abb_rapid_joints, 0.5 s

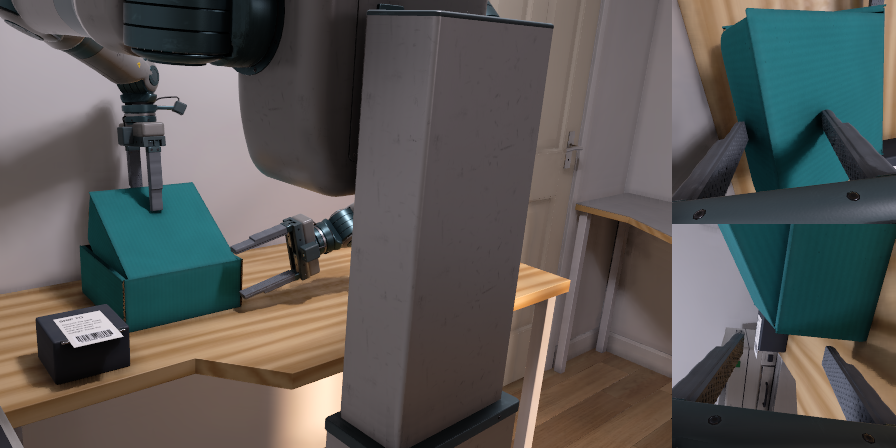R joints 45 53 -97 98 1 31 -52, 453 -103 90, 11 97 -23, 0 -24 -97, 92. L joints 93 4 -117 65 -68 72 -38, 666 -3 196, -14 1 -99, -99 5 14, 87. Torso joints 886. Base. Camera -571 583 547, 71 -65 -27, -66 -75 6
T_ROB_R: MoveAbsJ [44.7,53.1,-96.8,97.6,0.6,31.1,-51.9], vmax, fine, tool0;
T_ROB_R: g_MoveTo 91.6;
T_ROB_L: MoveAbsJ [93.0,4.3,-117.4,65.2,-68.3,71.6,-38.1], vmax, fine, tool0;
T_ROB_L: g_MoveTo 86.7;
Set_torso [885.8];
Set_base [0.0,0.0,0.0];

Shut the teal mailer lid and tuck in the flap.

T_ROB_R: MoveAbsJ [44.3,43.4,-96.9,95.3,1.5,22.5,-50.7], vmax, fine, tool0;
T_ROB_R: g_MoveTo 82.6;
T_ROB_L: MoveAbsJ [93.0,4.3,-117.4,65.3,-68.4,71.5,-37.9], vmax, fine, tool0;
T_ROB_L: g_MoveTo 86.0;
Set_base [0.0,0.1,0.0];
